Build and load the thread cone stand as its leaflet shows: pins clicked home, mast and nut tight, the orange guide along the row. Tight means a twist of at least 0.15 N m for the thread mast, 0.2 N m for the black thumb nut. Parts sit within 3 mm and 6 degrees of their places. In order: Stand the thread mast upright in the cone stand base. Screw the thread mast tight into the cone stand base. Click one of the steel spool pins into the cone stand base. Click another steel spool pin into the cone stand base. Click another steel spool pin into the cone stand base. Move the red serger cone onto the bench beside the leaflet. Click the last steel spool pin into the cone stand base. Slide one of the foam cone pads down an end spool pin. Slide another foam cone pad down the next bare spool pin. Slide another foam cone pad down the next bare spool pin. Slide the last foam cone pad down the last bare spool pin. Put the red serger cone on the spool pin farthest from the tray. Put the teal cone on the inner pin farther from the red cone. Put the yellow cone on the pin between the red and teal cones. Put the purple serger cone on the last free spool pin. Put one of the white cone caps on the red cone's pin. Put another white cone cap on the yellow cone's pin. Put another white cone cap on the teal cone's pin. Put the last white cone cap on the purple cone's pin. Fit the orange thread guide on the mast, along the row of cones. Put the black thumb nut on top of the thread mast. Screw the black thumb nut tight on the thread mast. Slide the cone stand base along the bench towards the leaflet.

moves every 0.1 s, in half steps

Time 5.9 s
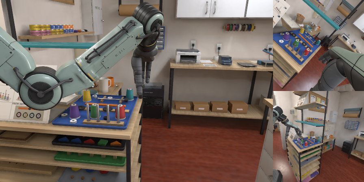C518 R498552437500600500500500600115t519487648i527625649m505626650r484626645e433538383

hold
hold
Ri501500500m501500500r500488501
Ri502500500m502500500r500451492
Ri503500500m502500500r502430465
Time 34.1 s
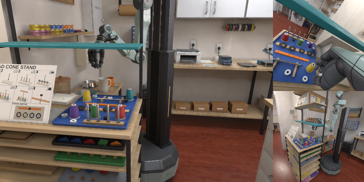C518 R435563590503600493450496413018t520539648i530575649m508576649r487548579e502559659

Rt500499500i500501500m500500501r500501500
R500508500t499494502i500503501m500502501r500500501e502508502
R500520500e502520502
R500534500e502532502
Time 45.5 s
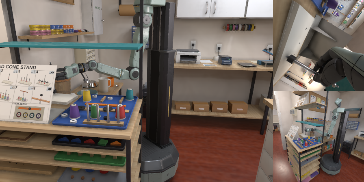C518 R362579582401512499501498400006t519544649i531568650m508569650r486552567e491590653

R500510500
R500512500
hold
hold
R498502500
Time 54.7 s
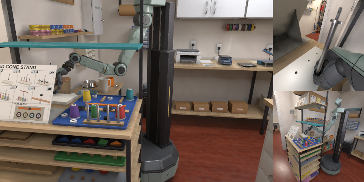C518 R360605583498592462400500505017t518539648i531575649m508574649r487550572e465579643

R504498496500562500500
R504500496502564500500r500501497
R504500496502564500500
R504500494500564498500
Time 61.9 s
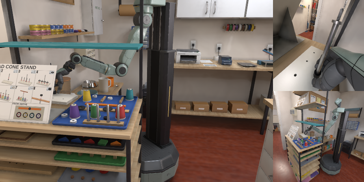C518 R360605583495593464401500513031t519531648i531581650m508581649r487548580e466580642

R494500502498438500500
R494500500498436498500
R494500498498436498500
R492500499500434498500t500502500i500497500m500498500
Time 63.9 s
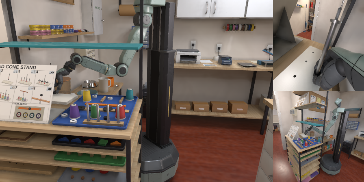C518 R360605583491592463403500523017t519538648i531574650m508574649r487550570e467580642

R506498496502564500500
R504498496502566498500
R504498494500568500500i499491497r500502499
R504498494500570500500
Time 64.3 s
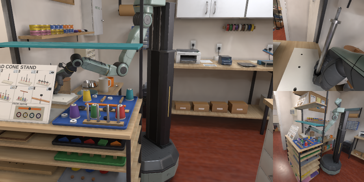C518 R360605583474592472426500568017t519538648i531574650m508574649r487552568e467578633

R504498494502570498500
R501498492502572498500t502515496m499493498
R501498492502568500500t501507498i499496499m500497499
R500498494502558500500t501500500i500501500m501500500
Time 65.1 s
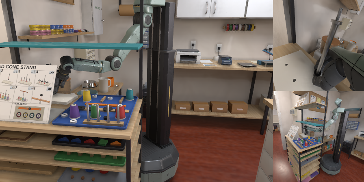C518 R360605582464593489471501596022t519536648i531576650m508576649r487552568e456563616

R498500506500440500500t500495500i500504500m500504500
R498500506500432502500t500496500m500504500
R498500504500428502500r500498503
R496498506500428502500i500502500m500501500r500497507
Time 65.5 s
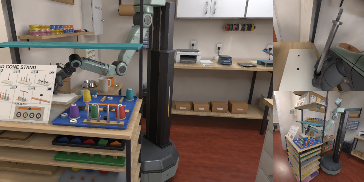C518 R360604583475593473427500568029t519532648i531580650m508580649r487551570e465575629

R496500506500432500500m500501501r500497508
R496500504498434500500r500499507
R494500502498434500500r500499505
R494500502498436500500
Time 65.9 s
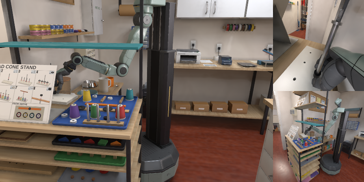C518 R360604583492593464403500523031t519532648i531581650m508581650r487548578e467580639

R494500502498438500500
R494500502498438500500r500500501
R494500500498438500500
R494502498498436500500
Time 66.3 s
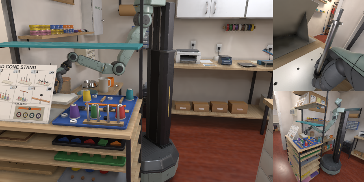C518 R360605583509593464403499475031t519532648i531581650m508581650r487548580e462578645

R492500499500436498500t500501500i500499500m500498500
R494500500500434498500t500504500i500495500m500495500
R494500498498432498500
R494498496498438498500t500504500i499495500m500495500
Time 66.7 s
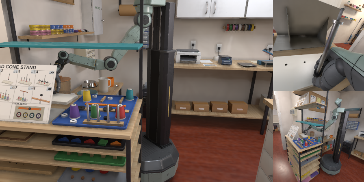C518 R359605584525593473427500431023t519535648i531577650m508577650r487548580e447569646

R496498496500446498500t500503500i499495500m500501500
R498498498500458498500t500503500i500495500m500501500
R502498502500498500500t500499500i500500499m500499500
R502498504500536500500t500507498i499497499m500495499r500500498
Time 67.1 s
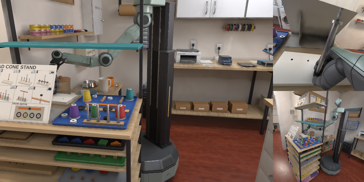C518 R359605583529593477438500421021t520536649i531575650m508576650r487548580e438561645

R506500504500552500500t501513496i499495498m499492497r500500496
R506500504500562500500t501516495i499492497m499491496
R506500502500566500500t502514496i499492497r500500496
R506500502500566500500i498491497m500491497r500500497
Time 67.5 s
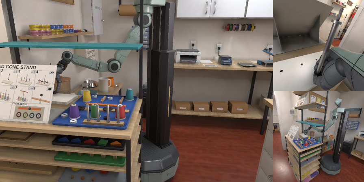C518 R360605583518593467412500453016t519539648i531574649m508575649r487548575e453573646

R506498502500566500500i498492498r500500497
R506498500500564500500r500501497
R506498500500562500500t502514496r500501497
R506498500500562500500
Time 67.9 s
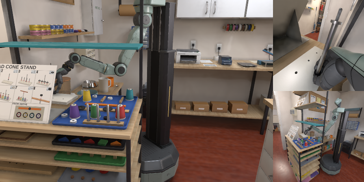C518 R360605583498593462400500507016t519539648i531574650m508574649r487549571e465579643

R506498498500562500500i499491497r500501497
R506498498500562500500
R506498498502564500500
R506498496502566500500r500502499
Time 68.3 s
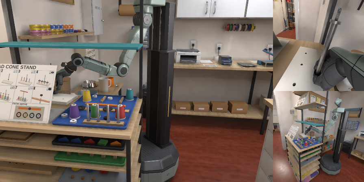C518 R360605583480592468415500553016t519539648i531573650m508574649r487550568e468579636

R504498494502568500500
R504500494500570498500
R504500494500572498500
R502500494502568498500t502509497i498495498m500495498
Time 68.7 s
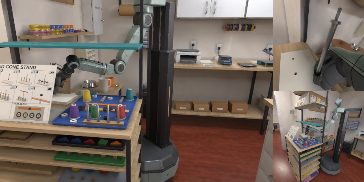C518 R360605583466592482455500589016t519539648i531573650m508574649r487552568e462571624

R502500494502560498500t500502500i500499500m500499500
R502498494500554498500t501500500i500501500m500501500
R500498496500542498500t500499500
R500500498500520498500i500501500m500501500
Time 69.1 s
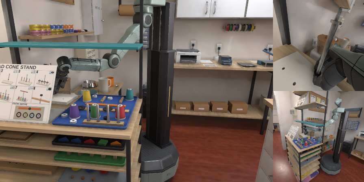C518 R360605582462593495488500599019t519537648i532575650m508576650r487552568e453558613

Rt500499500i500501500
Rt500497500i500504500m500503500
R500500500500500500500t500496500i500505500m500504500
R500500500t500497500
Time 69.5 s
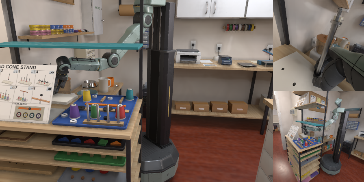C518 R360605582463593496490500599025t518534648i532579650m508579650r487552568e453557612

Rt501498500r500498505
R500500502500490500500i499501500r500497508
R500500504500468500500t501498501r500497508
R500500504500454500500r500499506
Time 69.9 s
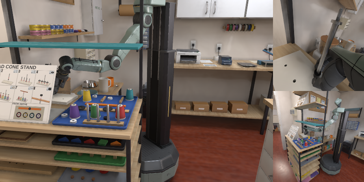C518 R360605582464593490474500597030t519532648i531581650m508580650r487548576e455562615

R500500506500444500500m500501500
R498500506500434500500r500500502
R498500506500430502500
R496500506498430502500r500500501
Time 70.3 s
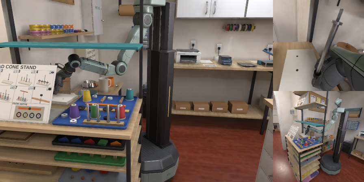C518 R360605583472593476436500577031t519531649i531581650m508581650r487548579e464574628

R496500506498430502500r500500501
R496498504498432502500
R496500502498434500500
R494500502500436500500
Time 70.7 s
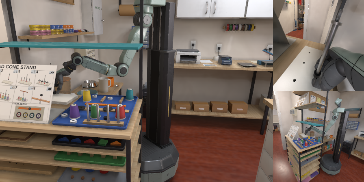C518 R360605583490593465404500528031t519531649i531581650m508581650r487548579e468580639

R494500504498438500500
R494498502498438500500
R494500500498438500500
R494500500498438500500
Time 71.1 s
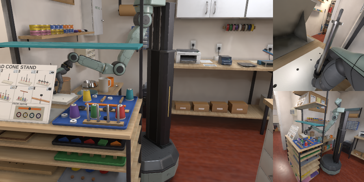C518 R360605583505593464401500486031t519531649i531581650m508581650r487548580e462578644

R494500500498436500500t500501500
R494500498500434498500t500505500i500496500m500496500
R492500497500432498500t500506500i500495500m500495500
R494500496498436498500t500505500i500495500m500495500
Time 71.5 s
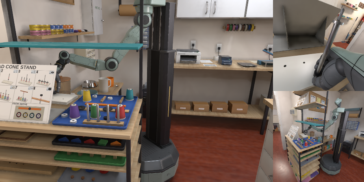C518 R359605583524593472424500435022t520536649i531577650m508577650r487548580e449570646

R496498498498444498500t500505500i500495500m500495500
R498498498500448500500t500504500i500495500m500495500
R500498500500480500500t500505498i499498499m500499499
R502500502500524498500t501511496i499495498m500496498r500500497
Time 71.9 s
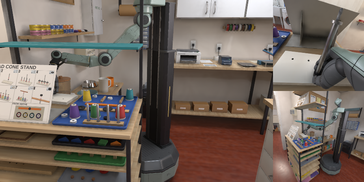C518 R359605583531593479444500417018t520537649i531575650m508574650r487548580e438560645

R504500504500548500500t501516494i499493497m500494497r500500496
R506498504500558500500t502516495
R506498502500564500500r500500497
R506498502500566500500i498492498m499492497r500500497
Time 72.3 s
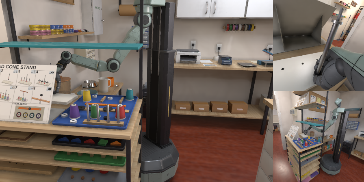C518 R360605584517593467412500453017t519540648i531575650m508575649r487549575e452573646

R506498502500566500500r500500497
R506498500500566500500r500501497
R506498500500564500500r500501497
R506498500500562500500
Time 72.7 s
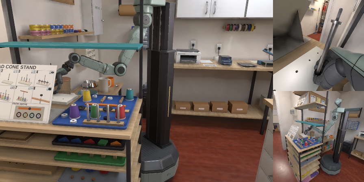C518 R360605583501593462400500496017t519540648i531575650m508575649r487549571e464579644

R506498500500562500500i499492497r500501497
R506498500500562500500
R504498498500562498500
R504498498500564498500r500502499
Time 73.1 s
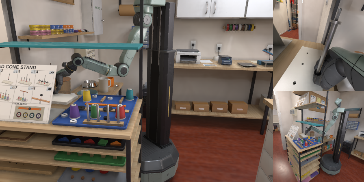C518 R360605583482592466413500548016t519539648i531575650m508575649r487550568e468580637

R506498498502568498500
R504498496502570498500
R504498496500570498500
R504498496500570500500t502513496i498494498m500494497
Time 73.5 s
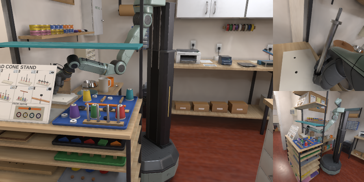C518 R360605583467593481450500587017t520539648i531575649m508575649r487552568e463573625

R502498496500564500500t501505499i499497499m500497499
R502498496500556498500t500499500i501500500m500501500
R502498496500546498500i501501500
R500498500500508498500i500501500m500501500
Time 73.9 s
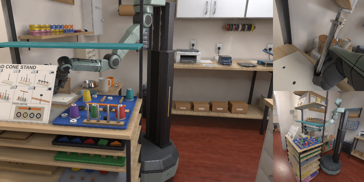C518 R360605582463593494485500599020t519537648i532576650m508576649r487552568e454560613

R500498504500466498500t501500500i499501500m500501500
R500500506500448500500t500498500i500502500m500502500
R500500506498438500500t500495500i500504500m500505500
R498500506498430500500m500504500
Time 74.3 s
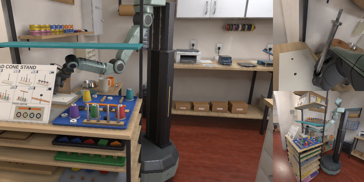C518 R361605583470593480446501584026t520534648i531579650m508579649r487552568e461570623

R496500506500428502500r500498504
R496498504500428502500t500498500r500497508
R496498504498430502500r500497508
R496500504498434502500r500499506
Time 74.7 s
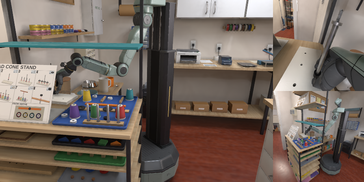C518 R360604583482593468413500550030t519532648i531581650m508581649r487549575e467579635

R496500504498436502500r500499504
R494500502498436500500r500500503
R494500502498438500500
R494498500498438500500
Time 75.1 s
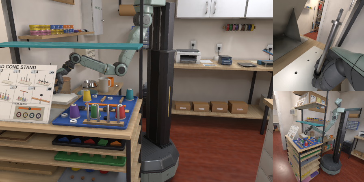C518 R360605583499593463400500503030t519531648i531581650m508581649r487549579e465580643

R494500500498436500500
R494498500498436500500
R494498500498436500500t500502500i499498500m500499500
R492500499498434500500t500505500i499495500m500495500
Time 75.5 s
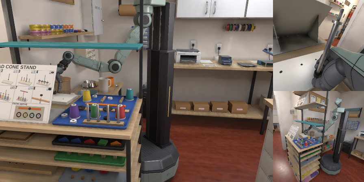C518 R360605583516593467410500455030t519532648i531580650m508580649r487549579e455574646

R492500499500434498500t500504500m500492500
R496498498500440498500t500504500i500495500m500497501
R498498496498444500500t500503500i500495500m500501500
R500498498498464500500t500503500i500501500
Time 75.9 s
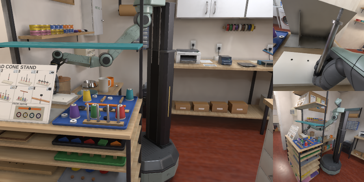C518 R359605583530593479444500417020t520537649i531575650m508576649r487549579e439562645

R500498502500506498500t500500499i500498499m500499500
R502500504500540500500t500506498i499495498m500495499r500500499
R506500502500556500500t501512497i499491498m500493498r500500496
R506500502500562500500t502516495i499490497m500492497
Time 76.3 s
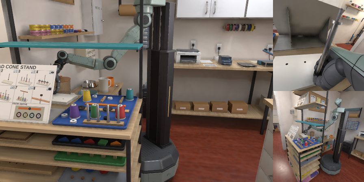C518 R359605584523593471421500438017t519539648i531575650m508575649r487549577e446568646

R506500502500566500500t503515496r500500496
R506500502500566500500m500492497r500500497
R506498500500566500500r500500497
R508498499500564500500r500501497
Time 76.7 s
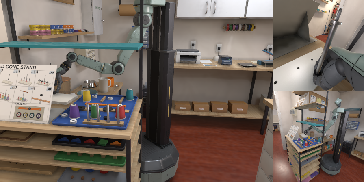C518 R360605584508593463402500479017t519539648i531575650m508575649r487549573e461578645

R506498500500562500500r500501497
R506498498500562500500
R506498498500564500500r500501497
R506498496500564500500
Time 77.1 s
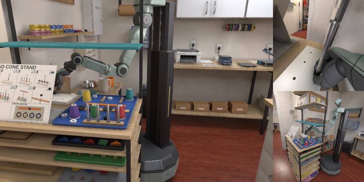C518 R360605583488592464405500533017t519539648i532575650m508575649r487550569e468580640

R506498496502564500500
R504498494502566500500t503515496r500501499
R504498494500570500500
R504500494500572498500
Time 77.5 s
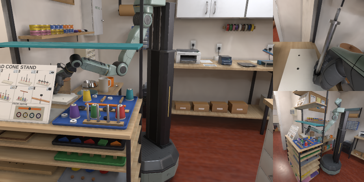C518 R360605583471592474434500575017t519539648i531575650m508574649r487551568e466576630

R501500492502572498500
R501500492502568498500t502508498i499495499m500495499
R500498494500560500500t500501500i500499500m500499500
R500500494500552500500t500499500i500501500m500501500
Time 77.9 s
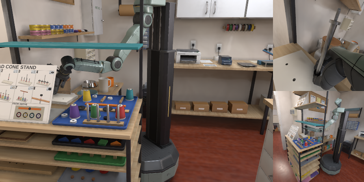C518 R360605583463592489473500596018t519538648i532575650m508574650r487551568e457564617

R500500496500536498500
R500498498500516498500t501500500i500501500m500501500
Rt501499500i500501500m500501500
Rt501496500i500505500m500505500
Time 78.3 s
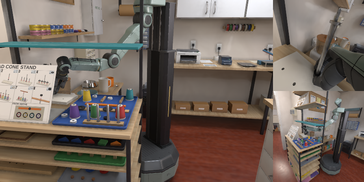C518 R360605582462592496490500599022t519536648i532577650m508577650r487551568e453558612

R500500500t501494500m500506500r500498505
Rt501496500i499503500m500504500r500497508
Rt500498500i499501500r500497508
R500500502500480500500r500499506
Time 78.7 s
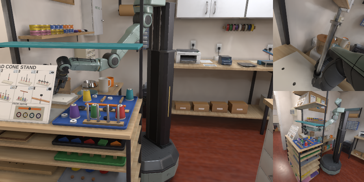C518 R360605582463593495487501599031t520531648i531581650m508582650r487548576e453558612

R500500504500458500500r500500504
R500500506500450500500
R498500506500440500500
R498500506500432500500r500500501
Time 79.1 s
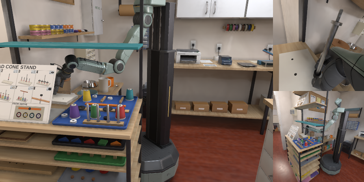C518 R360605583469593480447501585031t519531648i531581650m508581650r487548579e461570622

R498500506500428502500
R496500506500428502500
R496500506498432502500
R496498504498434502500
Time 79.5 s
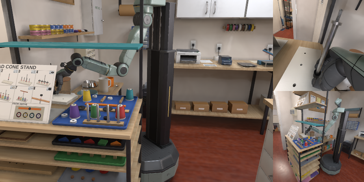C518 R360605583483593467411500545031t519531648i531581650m508581650r487548580e467579635

R494500504498436500500
R494500502498438500500
R494500502498438500500
R494500500498438500500
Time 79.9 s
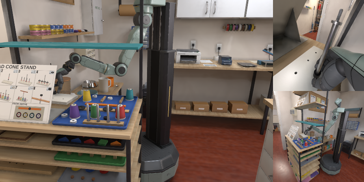C518 R360605584501593463400500498031t519531648i531581650m508581650r487548580e465580643

R494500500498438500500
R494500500498436500500
R494500498500434498500t500502500i500498500m500498500
R494500498500434498500t500505500i500495500m500495500
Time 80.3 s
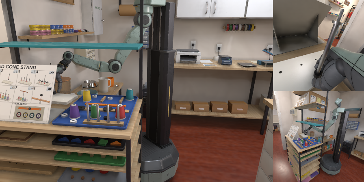C518 R360605583518593468413500450029t519532648i531580650m508580650r487548580e455574646

R494500498498434498500i500495500
R496500498498438498500t500504500i500495500m500496500
R496498498500446498500t500503500i500495500m500501500
R498498498500462500500t500503500i500500499
